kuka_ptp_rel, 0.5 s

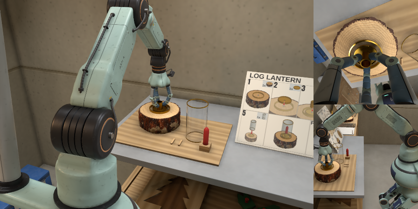R joints -6 37 82 -1 53 145, 560 56 115, 0 -1 -100, -75 -66 0, 21, tips 0 -19 146, 18 6 146, -14 12 146. Torso joints 266. Base. Camera -477 -376 642, 83 36 -43, 39 -92 -2

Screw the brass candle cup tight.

PTP_REL {A1 0.07, A2 -1.15, A3 -0.25, A4 0.06, A5 1.40, A6 -0.47}
GRIP(39.5)
SET_thumb({thumb_x 0.0, thumb_y -12.8, thumb_z 1.3})
SET_index({index_x 14.0, index_y 6.2, index_z 2.4})
SET_middle({middle_x -13.6, middle_y 9.9, middle_z 2.6})
